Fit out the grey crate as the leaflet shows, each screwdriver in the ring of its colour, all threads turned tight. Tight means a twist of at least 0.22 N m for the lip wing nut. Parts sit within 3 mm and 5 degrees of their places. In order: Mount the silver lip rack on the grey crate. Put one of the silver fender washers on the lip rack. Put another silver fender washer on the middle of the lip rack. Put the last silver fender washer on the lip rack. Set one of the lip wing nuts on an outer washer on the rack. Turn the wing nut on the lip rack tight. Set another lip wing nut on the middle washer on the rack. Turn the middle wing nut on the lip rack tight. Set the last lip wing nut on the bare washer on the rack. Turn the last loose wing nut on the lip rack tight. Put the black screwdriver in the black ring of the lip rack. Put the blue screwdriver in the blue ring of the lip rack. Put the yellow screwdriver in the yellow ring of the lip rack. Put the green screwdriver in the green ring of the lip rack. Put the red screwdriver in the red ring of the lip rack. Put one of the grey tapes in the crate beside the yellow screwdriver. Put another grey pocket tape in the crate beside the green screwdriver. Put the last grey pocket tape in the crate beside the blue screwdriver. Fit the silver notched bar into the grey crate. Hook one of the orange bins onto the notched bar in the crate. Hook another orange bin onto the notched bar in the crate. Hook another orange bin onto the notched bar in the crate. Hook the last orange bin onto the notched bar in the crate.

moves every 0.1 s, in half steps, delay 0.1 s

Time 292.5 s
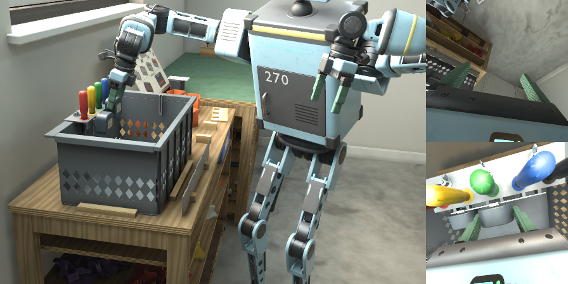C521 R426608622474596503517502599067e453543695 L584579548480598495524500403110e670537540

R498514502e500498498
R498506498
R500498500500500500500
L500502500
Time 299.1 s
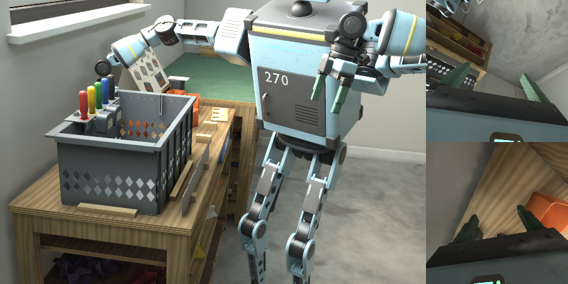C521 R398653717504600494581500558085e461559729 L584580548480598495524500403110e670538539

hold
hold
hold
R494498472
R489498443
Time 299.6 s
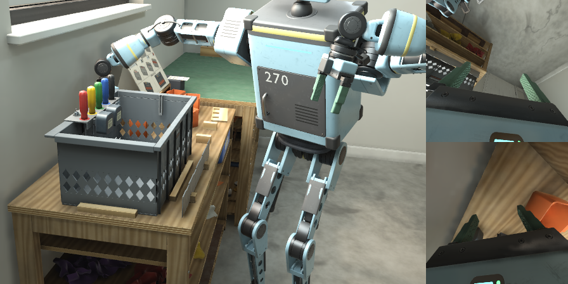C521 R398653717504600494581500558085e461558728 L584580548480598495524500403110e670538539

R484498419
R485500413
R484500409
R487502411
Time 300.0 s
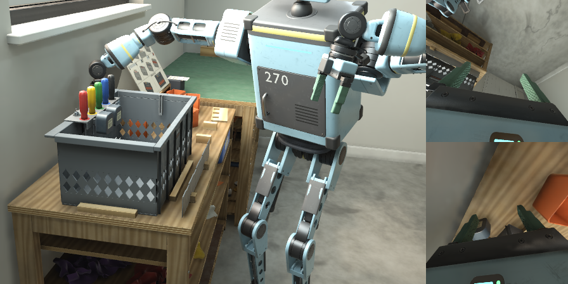C521 R394653699504600494581500558085e455557714 L584580548480598495524500403110e670538539

R487502411
R489502413
R491502429
R494500450
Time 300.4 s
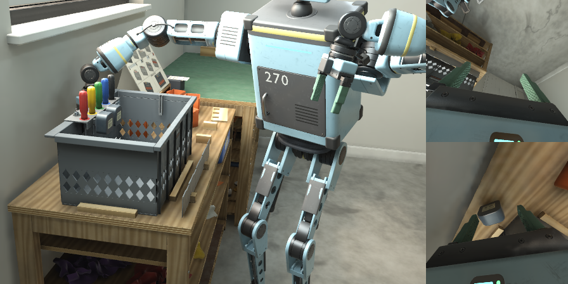C521 R392653681504600494581500558085e452558701 L584580548480598495524500403110e670538539

R497500476
hold
R500500500
R500500500
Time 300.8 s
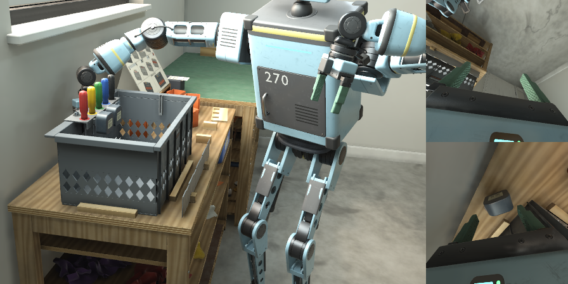C521 R391653676504600494581500558085e452559699 L584580548480598495524500403110e670538539

R500502500 L500502500e498510496
R502516502502500500500e499520510 L502518498501500496500e483560478
R502530504e499540522 L506542499503500492500e467612464
R500530502e497542527 L506554503505500491500e457642461
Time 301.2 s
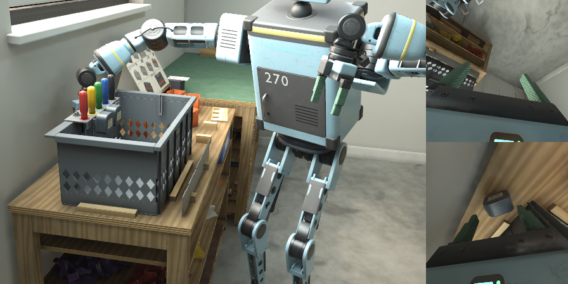C521 R391656677504600495581499558085e452563701 L584584548483598496524501403110e667549535

R496510497e499524520 L498516502500500502500e452630470
L494476499495500511500e461582483
R498492498496500501500 Le479532495
hold
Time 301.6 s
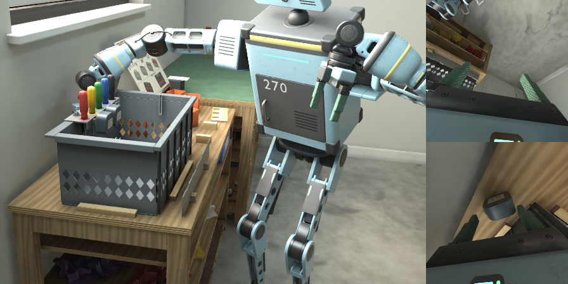C521 R391657676504600495581500558085e451566704 L584584548480598495524500403110e660567531

R500502500500500500500
L498500500
R501504504500492500500
R500512512500482500500
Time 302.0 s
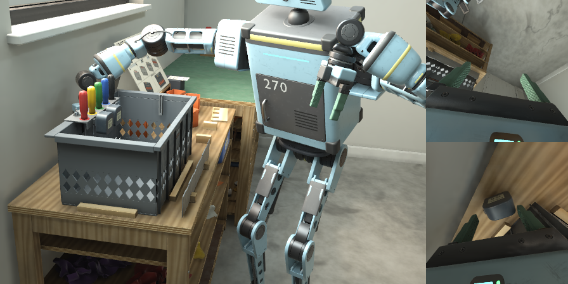C521 R391658676504600494580500560085e451566704 L584584548480598495524500403110e659568531

R500520514502478500500e498506488 L500500500
R501524506502482500500e497506480
R502518502500490500500e498506488
R500510500
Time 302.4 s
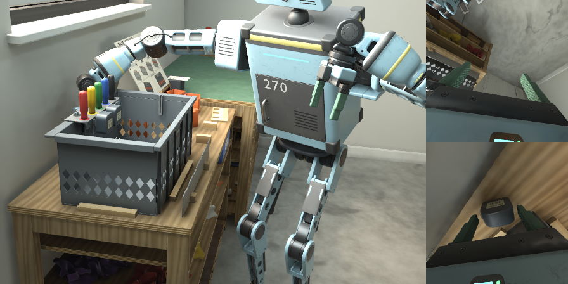C521 R391662678505600496572500570085e451568701 L584584548480598495524500403110e659568531

hold
hold
R500500502500500500467
hold
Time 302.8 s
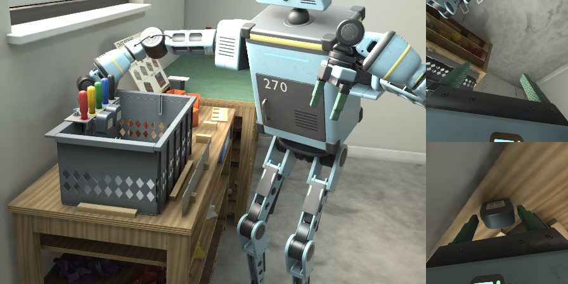C521 R391662678505600495572500570079e451568701 L584584548480598495524500403110e659568531

hold
hold
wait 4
R500482498500516500500e500480502
R498466502500532500500e501466510
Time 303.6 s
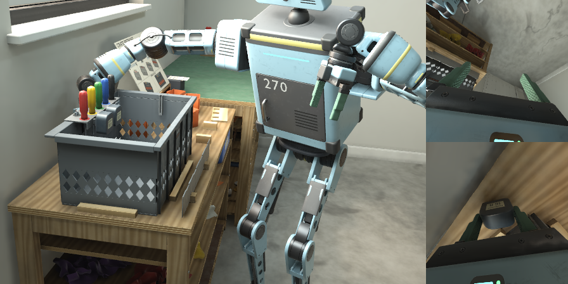C521 R391662678505600495572500569067e451567701 L584584548480598495524500403110e659568531

R496454517500532500500
R497454537500520500500
R499466557
R505484574500502500500
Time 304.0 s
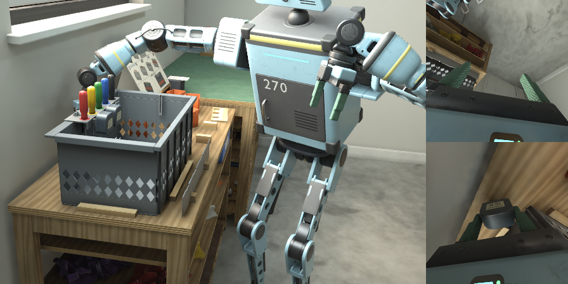C521 R390653683503600494584500554067e453561709 L584584548480598495524500403110e659568531

R510494581
R512492581
R518490578
R524486578
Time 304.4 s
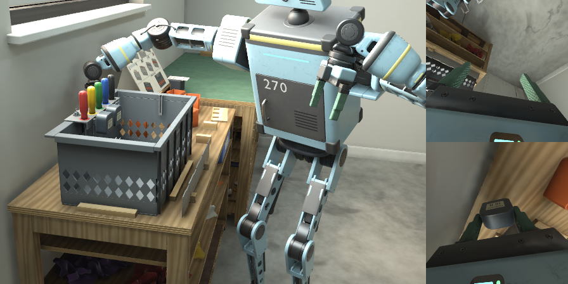C521 R393652701504600494585500553067e458562723 L584584548480598495524500403110e659568531

R533482570
R540480561e564572591
R535482550
R525482541
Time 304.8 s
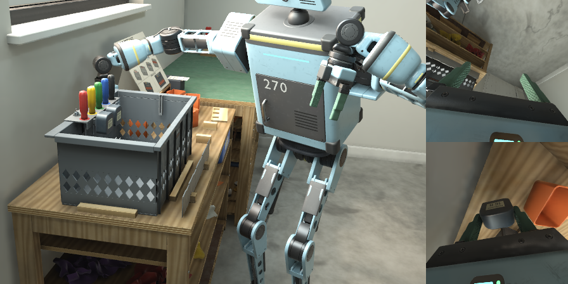C521 R400648715504600494584500554067e470574741 L584584548480598495524500403110e659568531

R513490521
hold
hold
hold
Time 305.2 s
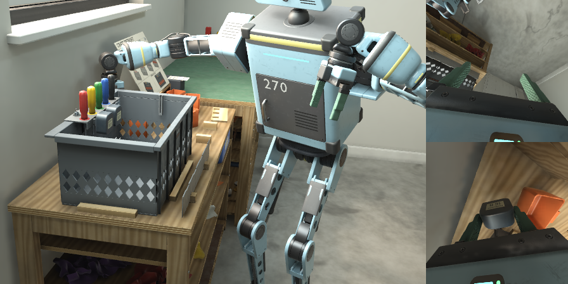C521 R403647719504600494584500554067e473577744 L584584548480598495524500403110e659568531

R513474488
R527446476
R537412471
R537392471
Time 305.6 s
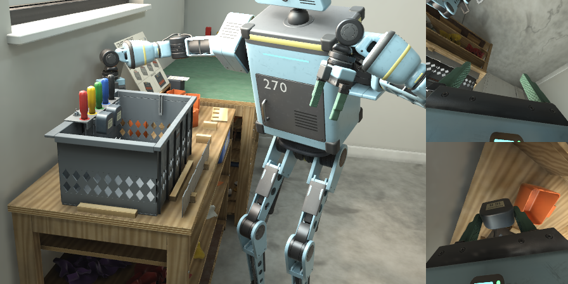C521 R406639716504600494584500554067e477579747 L584584548480598495524500403110e659568531

R527374476
R520370481500502500500e494482499
R520370479500506500500
R528380470500512500500e485472492
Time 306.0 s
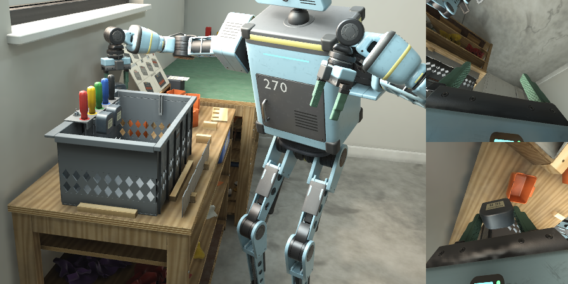C521 R412613712503600494585500553067e477577747 L584584548480598495524500403110e659568531

R549408445500534500500e491480495
R569440423500556500500e496486499
R572470414500568500500
R564492419500572498500
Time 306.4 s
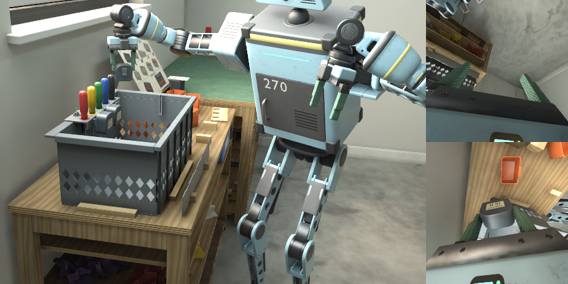C521 R423595699501600494597501525067e476574747 L584584548480598495524500403110e659568531

R556500420500576498500
R550504419498580500500
R546504417498580500500
R538504417498582498500
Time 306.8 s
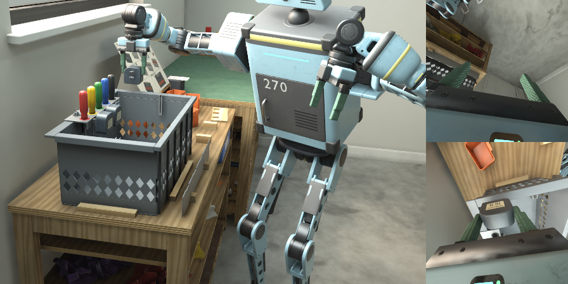C521 R435596682498600494595500468067e472571744 L584584548480598495524500403110e659568531

R529504416498586498500
R521506415500588500500
R513506414500592500500
R501506413498596500500
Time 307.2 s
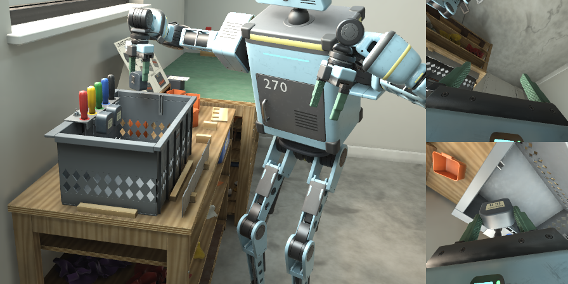C521 R441597664496600496557499418067e464562734 L584584548480598495524500403110e659568531

R489508411498598500500
R473518419498584500500
R455530433498562500500
R454538455498538500500e480492454
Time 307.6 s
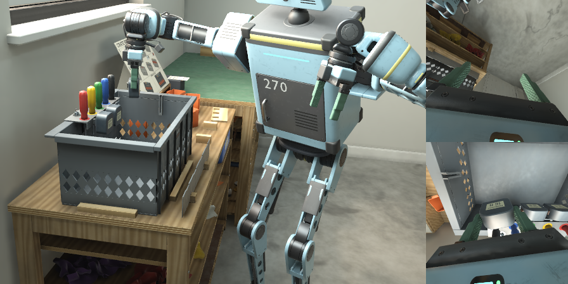C521 R437600646495600499496499400067e457552719 L584584548480598495524500403110e659568531

R467538480498518500500e491506477
R481530494
hold
hold
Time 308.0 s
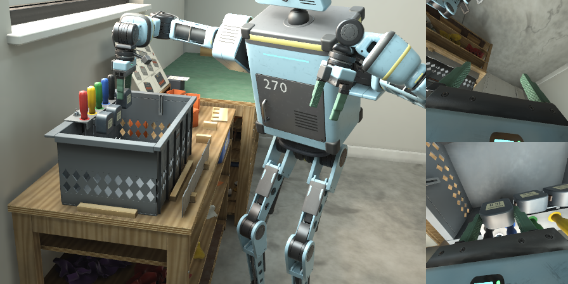C521 R431607642495600498484498401067e455553716 L584584548480598495524500403110e659568531

hold
R500500500
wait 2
R500500502
hold
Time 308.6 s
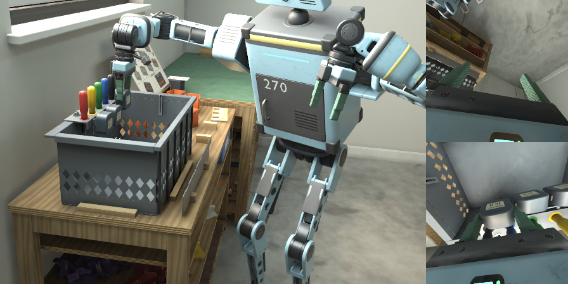C521 R431607642495600498484498401067e455553716 L584584548480598495524500403110e659568531

hold
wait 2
R496500502
R492504503
R494506503
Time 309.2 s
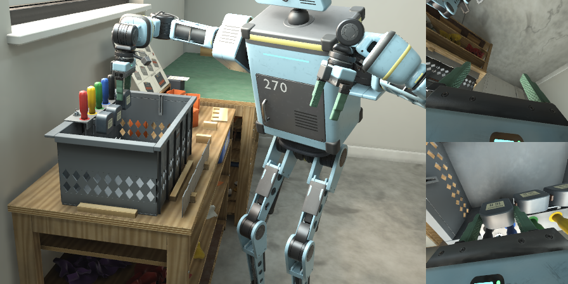C521 R430607642495600498484498401067e456553716 L584584548480598495524500403110e659568531

R498508500500502502500
R500508500
R500510500
R500508500
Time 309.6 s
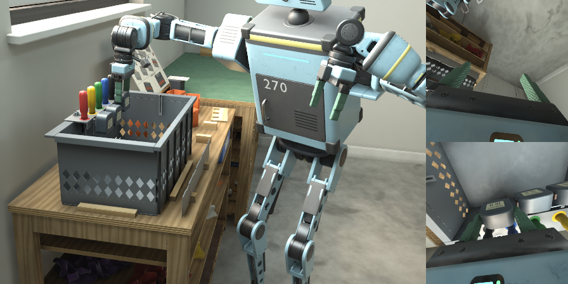C521 R429609643494600499483498402067e456554716 L584584548480598495524500403110e659568531

R500508500500498502500
R500508500501498504500
R500510500501500504500
R500508500501502504500
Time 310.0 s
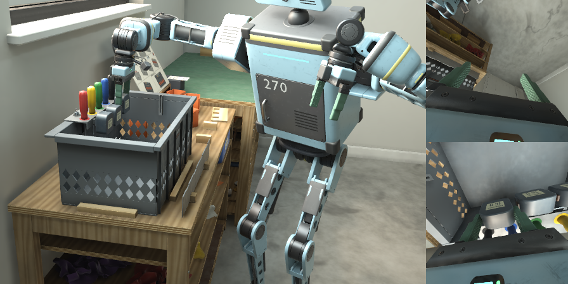C521 R429611643493600499484498401067e456554717 L584584548480598495524500403110e659568531

R500508500501500504500
R500510500
R500510500500500502500
R500510500
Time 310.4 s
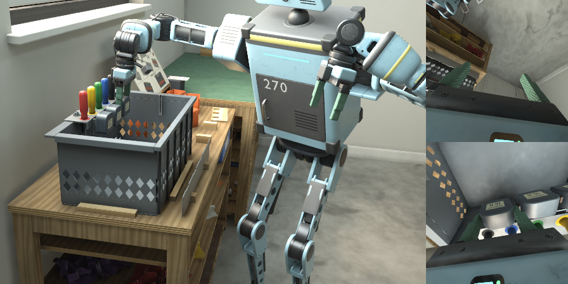C521 R429614643491600499483498401067e455555717 L584584548480598495524500403110e659568531

R500508500500500502500
R500510500
R500508500
R500498500
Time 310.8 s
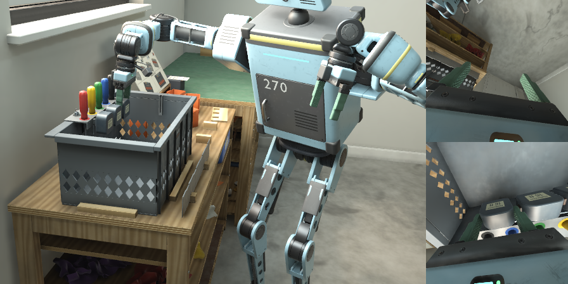C521 R429615643489599499484498401067e455555717 L584584548480598495524500403110e659568531

hold
hold
hold
hold
hold
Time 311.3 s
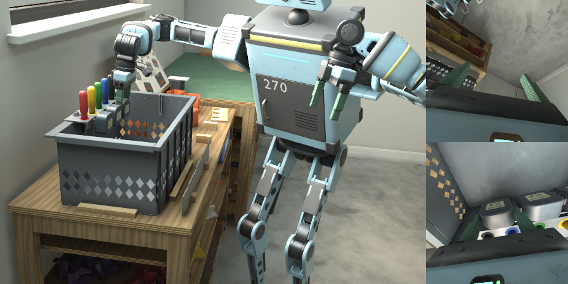C521 R429615643490599499484498401067e455555717 L584584548480598495524500403110e659568531

R500500500500502500510
R500500500500502500508
hold
hold
R500496500
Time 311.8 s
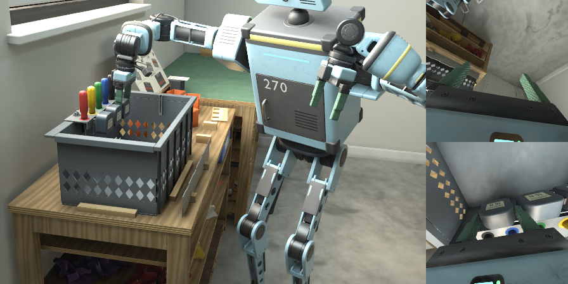C521 R429615643490599499483498401075e455555717 L584584548480598495524500403110e659568531

R504476499
R510456499500498500500
R517446494500488500500
R527446489500476500460
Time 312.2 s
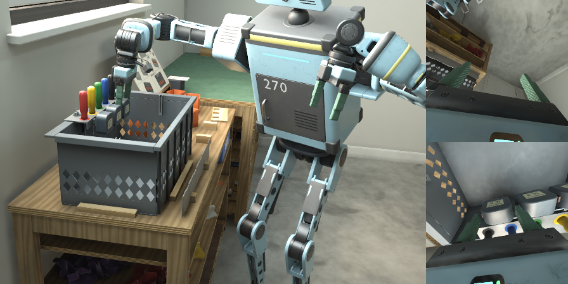C521 R431609642490599499485498401075e456553717 L584584548480598495524500403110e659568531

R542458482502456498460
R555472477501440496460
R555482475501440496471
R548490478502448498500
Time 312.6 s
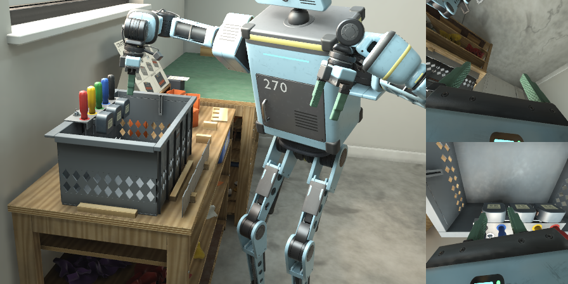C521 R439601639491600497514498401038e456551716 L584584548480598495524500403110e659568531

R534494484502462498500
R523498489500474498500
R511500495500488498500
R504500499
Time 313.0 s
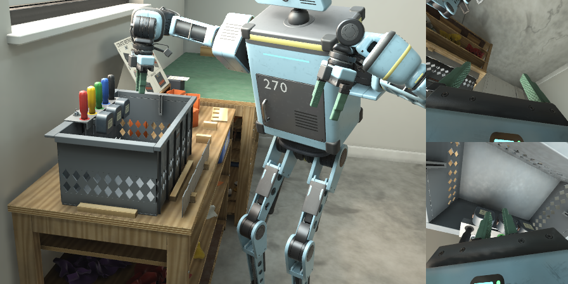C521 R447599635493600495544498410024e455549714 L584584548480598495524500403110e659568531

hold
hold
hold
B501502497
B502505493
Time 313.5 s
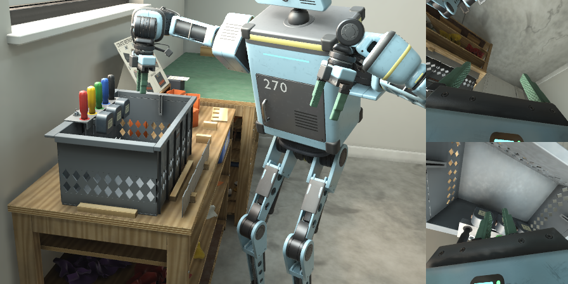C521 R447599635494600495544498410024e456549714 L583584548480598495524500403110e659568531

B504508488
B506512483
B507516478
B509519473
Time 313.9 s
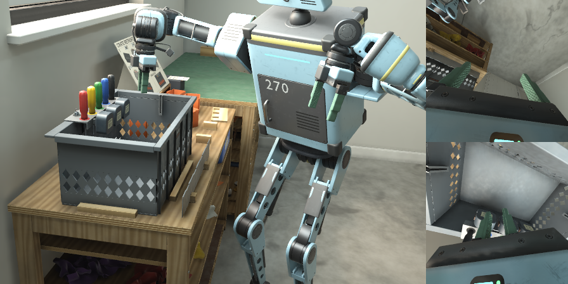C521 R449599637494600495540498408024e461549716 L580584544480598496519500402110e655568523

B511522468
B512525464
B513527461
B514529458
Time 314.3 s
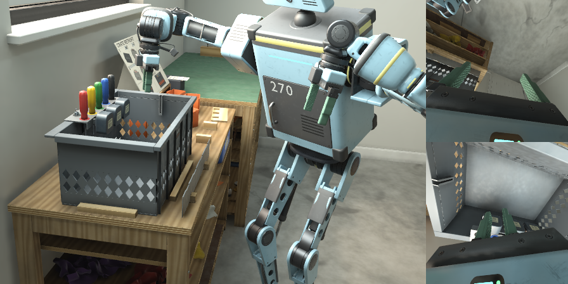C521 R452599642493600496530498405024e473549719 L573584535480598499509500400110e645568507

B516531454
B517533451
B518535449
B518537447
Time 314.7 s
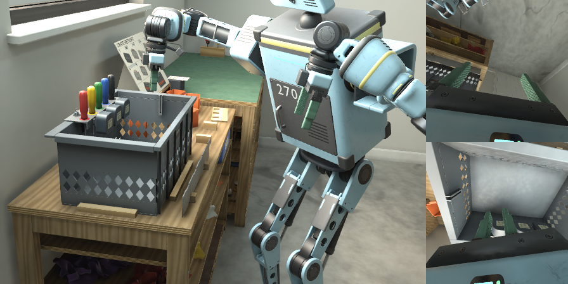C521 R458599648493600497516498401024e489549721 L562584524480598501494500400110e629568486

B519537446
B519537445
B519538444
B520539444
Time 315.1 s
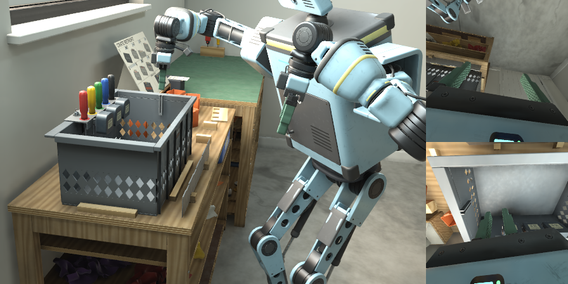C521 R465599653492600498499498400024e508549720 L547584514480598505478500403110e607568465

B520538445
B519537445
B518536447
B518535449
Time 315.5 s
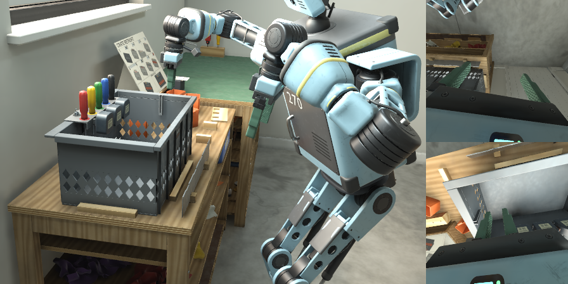C521 R473599657492600500483498402024e526549716 L531584507481598508462500408110e582568448

B517533451
B516532454
B515530456
B513527460
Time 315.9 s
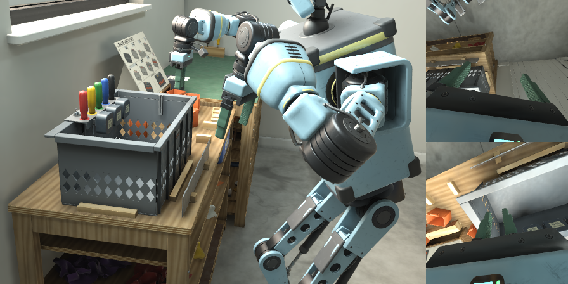C521 R480599660492600501469498405024e541549711 L517584502483598511449500414110e559568438

B512525464
B510522468
B509519472
B508516477
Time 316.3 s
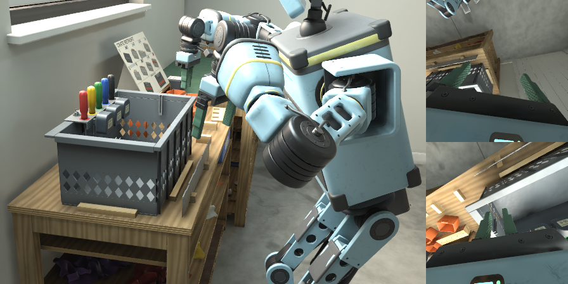C521 R485599661492600502460498409024e551549706 L506584501484598512441500419110e542568432

B506513482
B504509487
B503506491
hold
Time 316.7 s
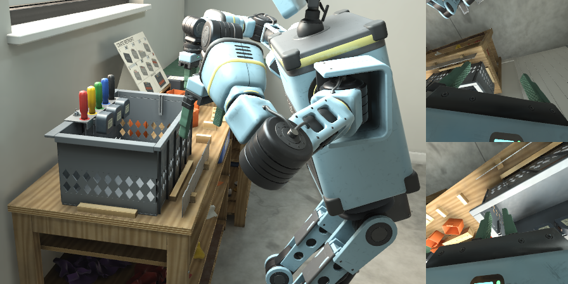C521 R488599661492600502456498410024e555549703 L502584500484598513438500422110e534568430

hold
hold
hold
hold
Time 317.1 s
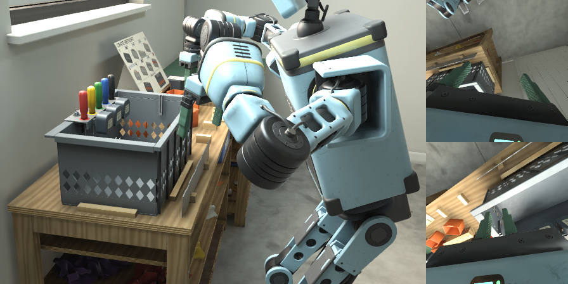C521 R488599662492600502456498410024e555549703 L501584501484598513437500422110e534568430

hold
R518510484500490500500
R538522465500478498500
R556536446500458498500
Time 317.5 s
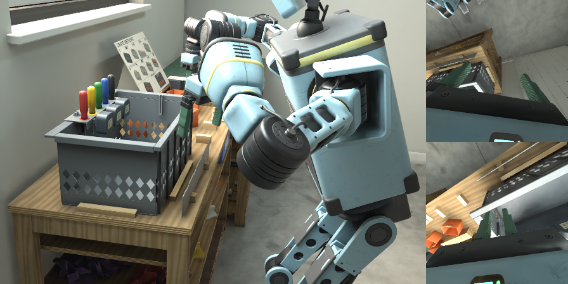C521 R492602658493600502463499407024e556550703 L501584500484598513437500422110e534568430

R566546431499438496500
R566554421499420496500
R562558415499408494500
R546558416499404494500e447498481
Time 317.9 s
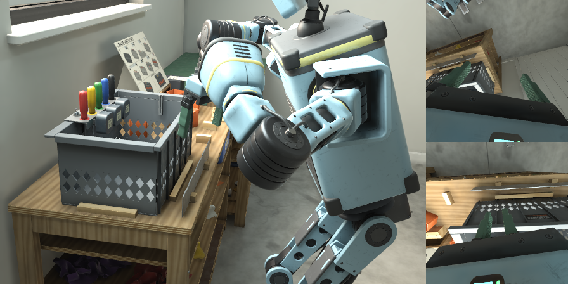C521 R505613641495600499518500402024e554550703 L501584500484598513437500422110e534568430

R531558415501400494500e425496469
R514558420501402496500e410492455
R498560422501402496500e404494440
R481568428502408498500e403506432
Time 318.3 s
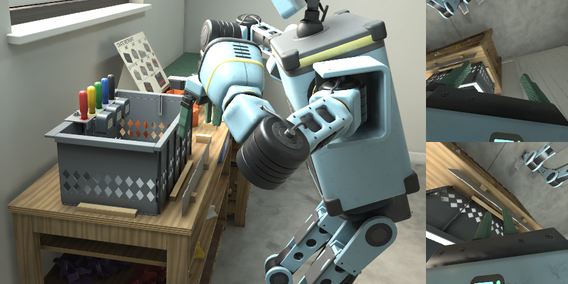C521 R508626624499600499579500439024e535549693 L501584500484598513437500422110e534568430

R472582435502418498500e408522429
R469586449500440500500e427534437
R473582463500462500500e448540452
R481566480500480500500e465532464
